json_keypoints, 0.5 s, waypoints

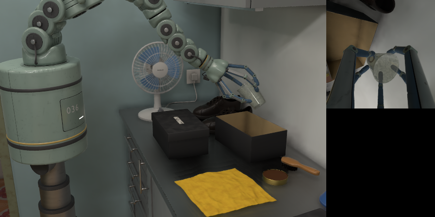R 679 390 202, 75 34 -57, 61 -2 79, 63, tips 0 -38 191, 38 -12 191, 23 32 191, -21 29 191, -41 -13 191. Camera 1011 -1049 608, -42 85 -30, 90 43 -3
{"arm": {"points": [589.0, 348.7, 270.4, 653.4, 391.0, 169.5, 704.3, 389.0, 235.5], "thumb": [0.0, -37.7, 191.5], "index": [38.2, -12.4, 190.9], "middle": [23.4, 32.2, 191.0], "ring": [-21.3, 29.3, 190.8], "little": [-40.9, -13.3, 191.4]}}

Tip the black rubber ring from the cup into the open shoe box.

{"arm": {"points": [595.3, 351.8, 264.5, 682.8, 358.4, 175.8, 706.2, 395.8, 228.0], "thumb": [0.0, -30.5, 190.1], "index": [29.2, -10.4, 188.9], "middle": [17.4, 27.2, 189.2], "ring": [-16.3, 19.3, 188.8], "little": [-30.7, -9.9, 189.9]}}
